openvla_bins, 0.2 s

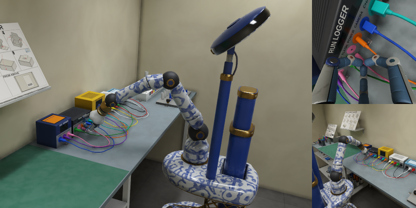R -392 142 1712, -63 64 43, 70 71 -3, 5, tips 0 -12 131, 9 4 133, -9 4 133. Base. Camera 1573, 8 -94 -33

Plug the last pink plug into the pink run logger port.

128 128 128 128 128 128 0 128 128 128 128 128 128 128 128 128 128 128 128
